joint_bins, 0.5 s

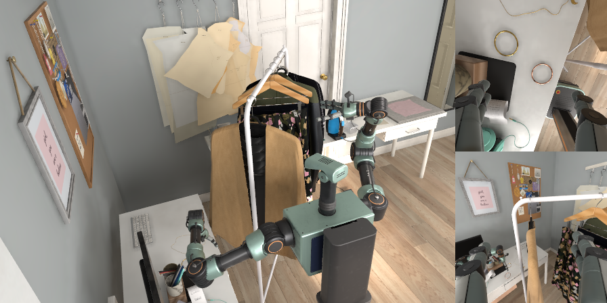R joints 100 23 109 -97 106 -63, 379 -145 802, 58 80 -14, 81 -59 0, 126, tips 0 -75 146, 12 74 147, -12 74 147. L joints 0 70 106 71 -96 114, 414 485 137, 0 0 -100, 17 -99 0, 126, tips 0 75 145, 12 -74 147, -12 -74 147. Torso joints 673. Camera -905 595 1545, 83 -19 -53, -28 -95 -10

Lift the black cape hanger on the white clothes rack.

127 129 130 129 127 129 255 128 128 128 128 128 128 128 128 128 128 127 127 127 128 127 255 128 128 128 128 128 128 128 128 128 93
